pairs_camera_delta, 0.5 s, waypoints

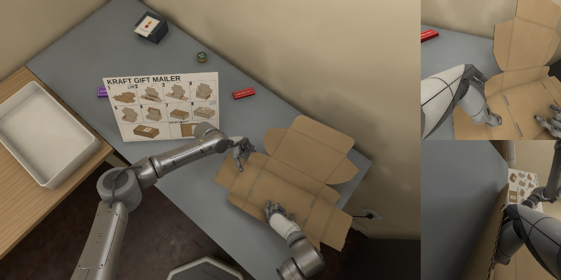R 273 276 976, 34 -27 90, -86 -47 18, 57, tips 10 1 134, 12 100 135, 7 47 79, -11 44 71. L 152 86 1005, 44 83 36, -60 56 -57, 52, tips 11 -4 134, 16 -98 136, 7 -47 80, -11 -44 72. Base. Camera 1026, -2 -35 -93

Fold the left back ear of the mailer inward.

R: position x=+1 y=+5 z=+8 rotation rx=-1.1 ry=-0.1 rz=+0.0 grip=+2 thumb thumb_x=+0 thumb_y=+0 thumb_z=+0 index index_x=+3 index_y=+2 index_z=+0 middle middle_x=+0 middle_y=+0 middle_z=+0 ring ring_x=+0 ring_y=+0 ring_z=+0 | L: position x=+11 y=+46 z=-42 rotation rx=+0.0 ry=+0.2 rz=+0.1 grip=-1 thumb thumb_x=+1 thumb_y=+0 thumb_z=+0 index index_x=+0 index_y=+2 index_z=+0 middle middle_x=+0 middle_y=+0 middle_z=+0 ring ring_x=+0 ring_y=+0 ring_z=+0 | base forward=+0 left=+0 turn_left=+0.0
